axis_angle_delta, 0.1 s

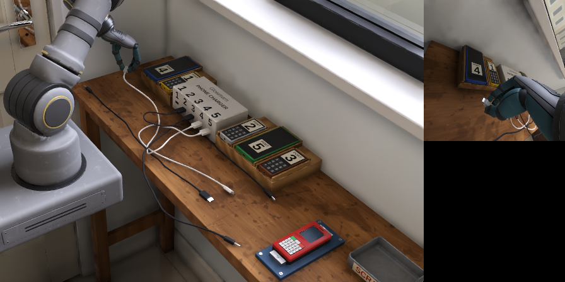R 399 279 889, 1 0 -100, 73 -68 1, 7, tips 11 29 104, 18 48 105, 4 50 105. Base. Camera -267 -941 1689, 50 63 -60, 81 -59 5

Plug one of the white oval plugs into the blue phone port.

position: 0.5 -0.8 -0.2; rotation: -0.05 -0.03 -1.00 12.0; gripper: 0.0; thumb: 0.2 1.9 -0.8; index: -0.1 -1.2 -0.5; middle: 0.0 -0.7 -0.3
base: 0.0 0.0 0.0
